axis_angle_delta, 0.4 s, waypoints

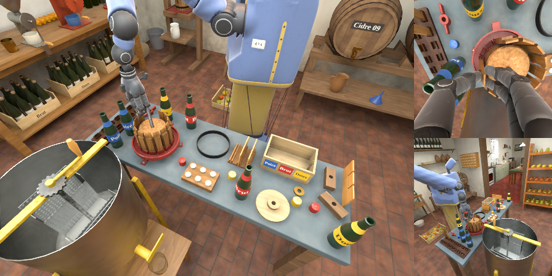R 564 -566 208, 2 0 -100, 51 86 1, 3, tips 0 -13 177, 15 12 178, -15 13 178. Base. Camera 1216 -144 824, -65 -10 -75, -17 99 1

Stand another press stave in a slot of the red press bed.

position: 0.0 0.1 -1.0; rotation: 0.88 0.01 0.48 0.2; gripper: 0.0; thumb: 0.0 0.8 -0.3; index: 0.0 -0.7 -0.3; middle: 0.0 -0.5 -0.2
base: 0.0 0.0 0.0
